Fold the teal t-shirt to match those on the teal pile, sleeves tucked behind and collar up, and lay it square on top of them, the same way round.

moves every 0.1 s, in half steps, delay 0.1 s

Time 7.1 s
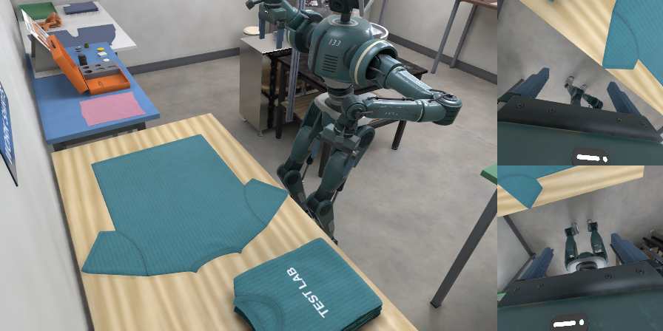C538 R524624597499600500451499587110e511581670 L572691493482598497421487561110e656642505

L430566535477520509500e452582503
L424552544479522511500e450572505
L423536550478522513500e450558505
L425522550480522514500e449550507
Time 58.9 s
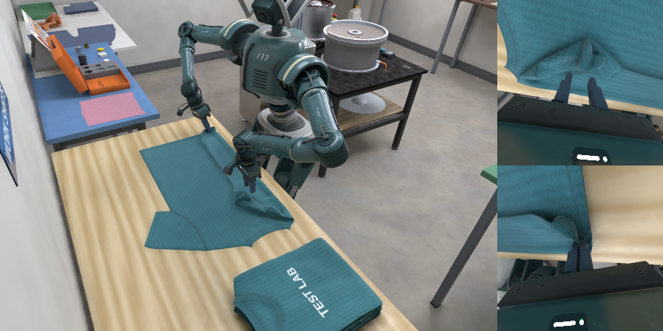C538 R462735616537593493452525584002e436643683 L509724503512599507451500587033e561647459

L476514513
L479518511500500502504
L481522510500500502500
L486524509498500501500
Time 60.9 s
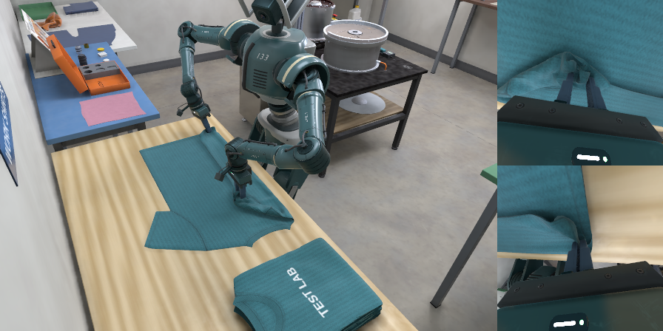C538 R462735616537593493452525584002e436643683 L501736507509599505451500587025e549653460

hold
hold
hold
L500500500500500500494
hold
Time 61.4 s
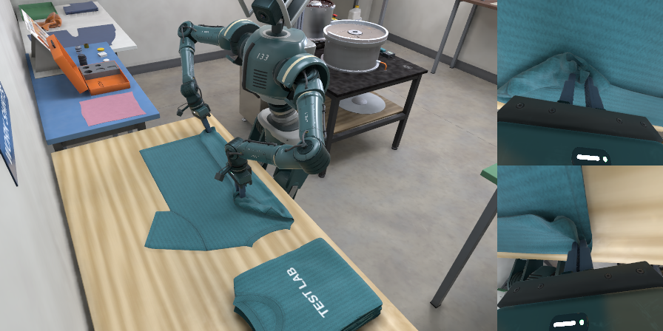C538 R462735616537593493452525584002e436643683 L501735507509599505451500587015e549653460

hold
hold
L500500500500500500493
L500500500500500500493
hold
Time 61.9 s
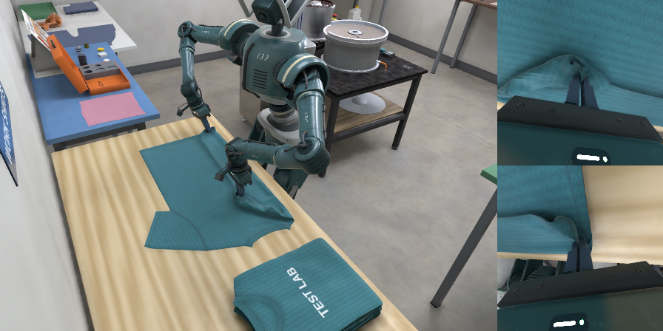C538 R462735616537593493452525584002e436643683 L501735507509599505451500587005e549653460

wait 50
L500492500502500499500
L500484498503500497500
L501478496504500493500
L501474494504500491500
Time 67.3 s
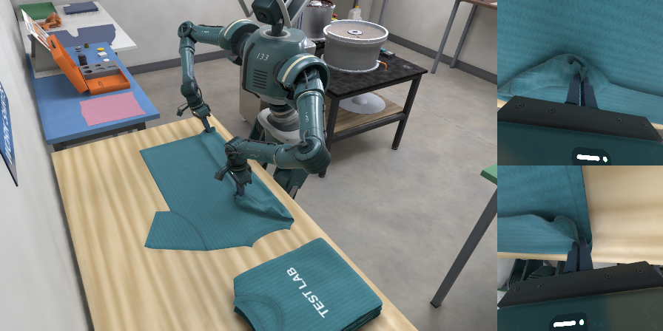C538 R462735616537593493452525584002e436643683 L501734507510599506451500587005e550653460

L500470492504500491500
L500470490504500491500
L501472488504500491500
L501474488506500493500
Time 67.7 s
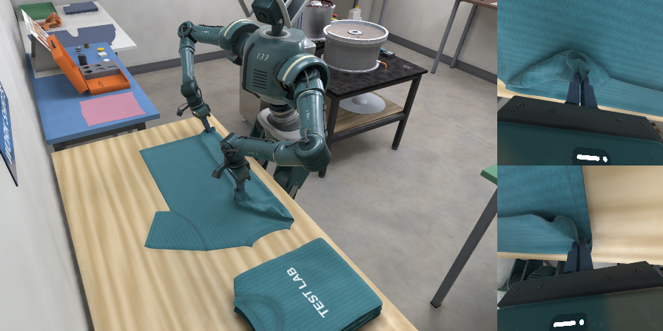C538 R462735616537593493452525584002e436643683 L501728505517598509451500587005e550650459

L501478488504500493500
L500484490503500495500
L499492496
hold
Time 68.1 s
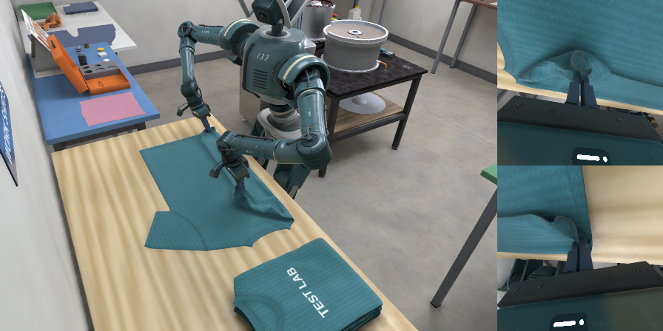C538 R462735616537593493452525584002e436643683 L501723503522597513451500587005e550648459

hold
L500500500
hold
L500498500500500498500
R502496500500500498500 L501490496501500496500
R502492500501500496500 L499480494501500496500
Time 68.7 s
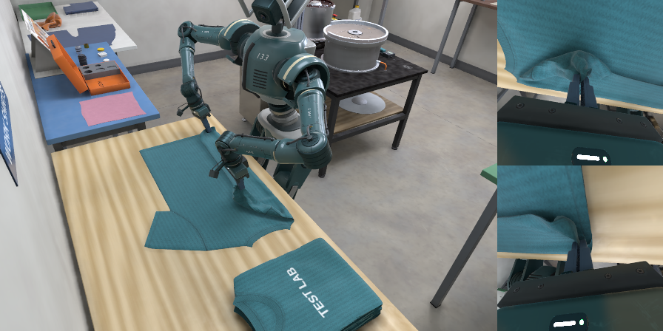C538 R462735616537593493452525584002e436643683 L501722503523596513451500587005e550648459

R503490503503498495500 L502474492503500495500
R503490503505498495500 L504474493504500493500
R504490501505498495500 L504470493504500493500
R505490503504500493500 L505468495504500493500
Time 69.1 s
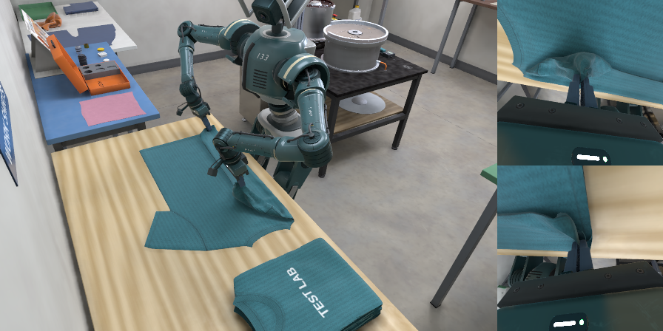C538 R463732617540591496452525584002e436643683 L502717501527595515451500587005e551646459

R507490504504500493500 L507468496504500491500
R507488504506498493500 L509466496505500489500
R507488504506496493500 L511466496507500489500e500484498
R507488504506498493500 L515466497507500489500e505480497
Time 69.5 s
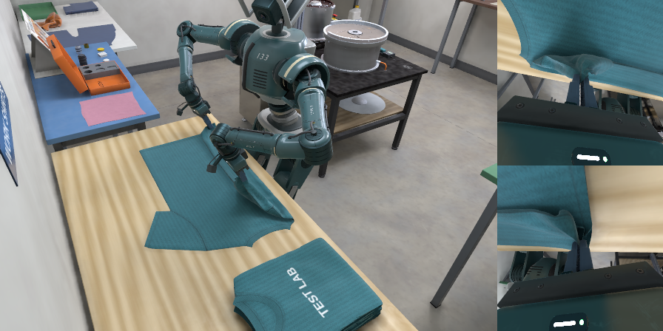C538 R464730617545589500452524585002e435643682 L503709500533592519451500587005e551644458

R509488504506498493500 L521466499507500489500e506486499
R511488507506498491500 L524466502505500489500
R511490507506498491500 L525468506505500489500
R511490507508498492500 L529470509507500487500
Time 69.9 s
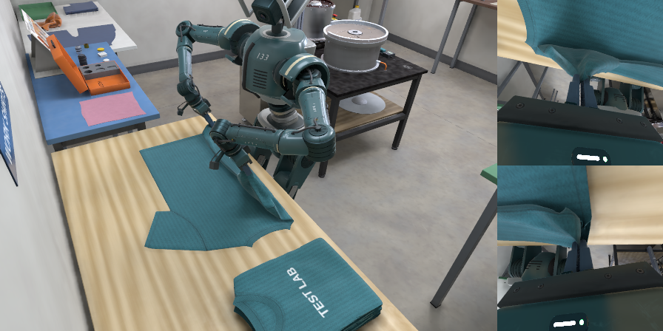C538 R466728619550586505453523585002e435642681 L508702500540589523450500587005e553641458

R513490507508498492500 L533470510507500487500
R513492507506498491500 L535472510507500489500
R513494507506496491500e492498490 L538476513507500489500
R515494508508496494500e490494489 L540478515507500487500
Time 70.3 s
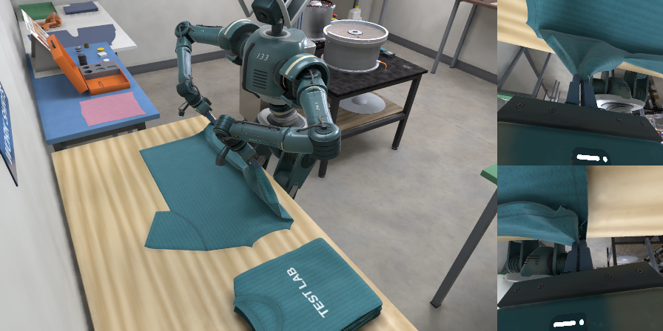C538 R469726620555583510452521585002e434642679 L515695503547584527450500587005e556639458

R515494508508498494500 L541480516505500487500
R515494508506498491500 L543482518505500489500
R513496507506498493500 L544486521506500491500
R513496507506498493500 L544488521507502489500
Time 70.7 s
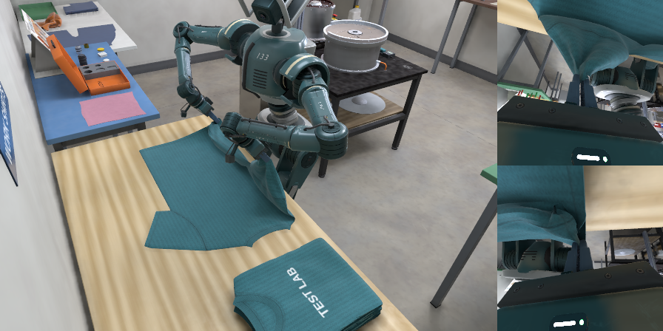C538 R472724622559579515452519585002e432642677 L524691507554578531450500587005e560639458

R515496508506498493500 L543490518505500489500
R513498507505498495500 L541490520504500491500
R513498507503498495500 L539492519504500493500
R511498507503500495500 L537494519504500493500
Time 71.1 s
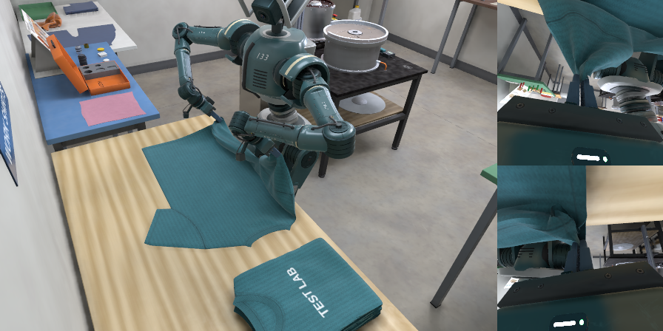C538 R475724623562576519451518586002e431643676 L533689511559573533451500587005e566639459

R509500506505500495500 L533496516504500493500
R509500506 L529496515503500495500
L517498508
R502500500500500498500 L505500503
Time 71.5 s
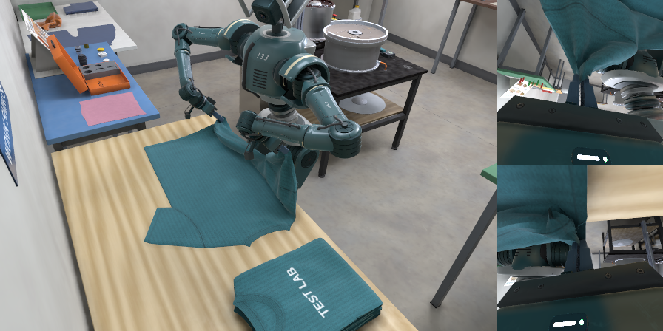C538 R477724624564574521452517586002e431643675 L540688514562570535451500587005e570639460

R500500500 L500500500
hold
hold
hold
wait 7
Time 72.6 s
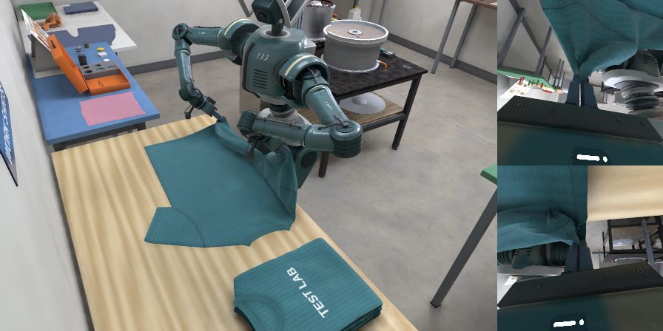C538 R477724624565573522452517586002e431644675 L540688514562570535451500587005e570639460

hold
R500502500500500502500 L491500496500500498500
R498502500 L480500489
R498502500497500503500 L475500486502500499500
R496502499 L473502485
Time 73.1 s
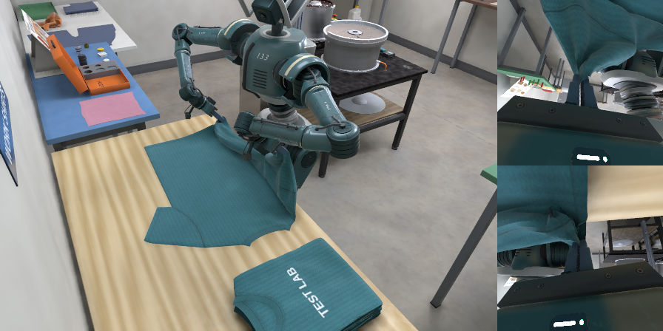C538 R477724624564574521452517586002e431644675 L537688513563569536451500587005e569639459

R498504500497500503500 L471504485500500498500
R496504499497502503500 L467504482500500498500
R498504501497502505500 L465506482500500498500
R498504500497500505500 L463510481500500498500e466498496
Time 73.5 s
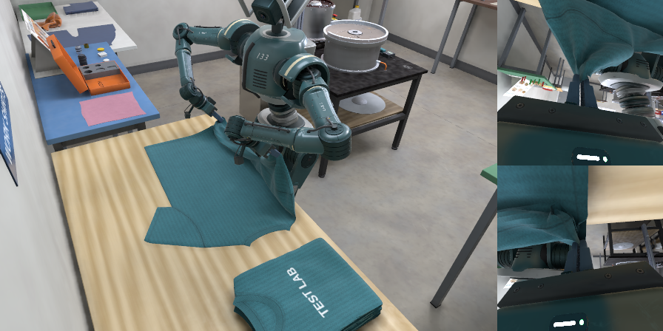C538 R476725624562576519452518586002e432643677 L530689509564568536450500587005e563640458

R498506500497500505500 L462514479500500498500
R496506501497502505500 L460514478502500499500
R498506501497502505500 L460518478
R498506500497502505500 L460522478500500498500
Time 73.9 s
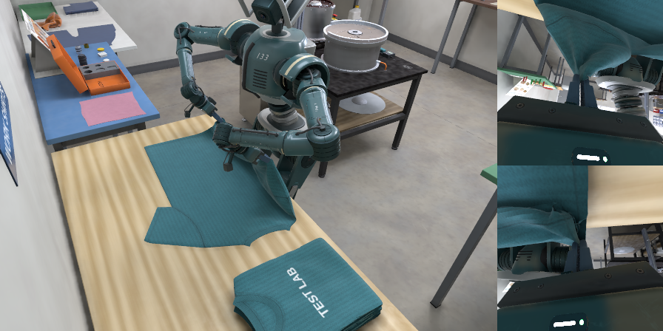C538 R475726624559579517452518586002e433643678 L522692505565566537450499587005e556640458

R496506499495502505500e510506511 L458526478501500496500
R496508501495500505500 L458528480
R498508501497500505500 L461530481500502498500
R498508500497502505500 L463534481500502498500
